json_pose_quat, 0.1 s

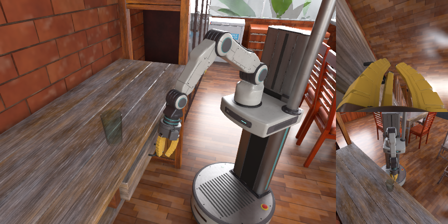R 600 76 24, 26 3 -96, -70 69 -17, 17. Camera 925 693 646, -42 -75 -51, -87 49 1
{"arm": {"position": [0.600, 0.076, 0.024], "rotation": [0.128, -0.392, 0.910, -0.036], "gripper": 0.017}}

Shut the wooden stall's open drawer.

{"arm": {"position": [0.599, 0.077, 0.025], "rotation": [0.128, -0.388, 0.912, -0.037], "gripper": 0.015}}
